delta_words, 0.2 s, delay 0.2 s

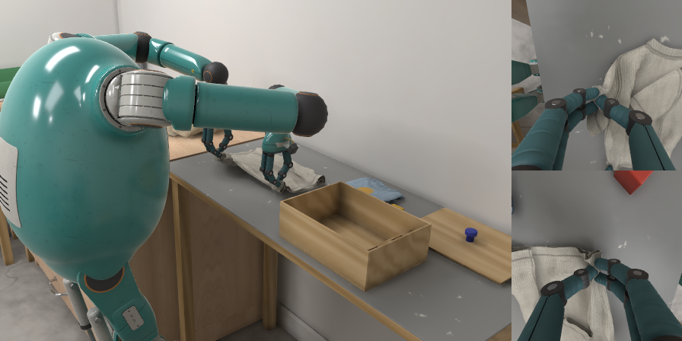R 64 634 1404, 1 100 0, -81 1 -59, 0, tips 0 -8 145, 12 5 146, -12 3 145. L -108 609 1558, 1 100 1, 81 -1 59, 0, tips 0 7 145, 12 -4 146, -12 -5 146. Base. Camera 677, 0 40 92, 100 -1 0

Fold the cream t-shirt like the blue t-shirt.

R right 9 up 11 away 7 tipaway 0t500531479i500476486m500477486 L right 25 up 24 away 19 tipaway 0t500470479i500523486m500524486 B500500500
